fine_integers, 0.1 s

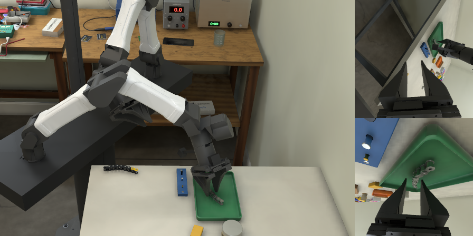R 558 -65 25, 59 -23 -77, 39 92 2, 30. L 257 8 97, 76 -11 -64, 65 12 75, 30. Camera 972 -911 1000, -43 67 -60, 82 57 5
55805,-6540,2464,4977,24116,-1447,2980,25693,798,9721,16007,17157,6252,3000

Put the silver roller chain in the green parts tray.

55195,-7026,5058,5043,24088,-1431,2980,25675,779,9709,16014,17151,6263,3000
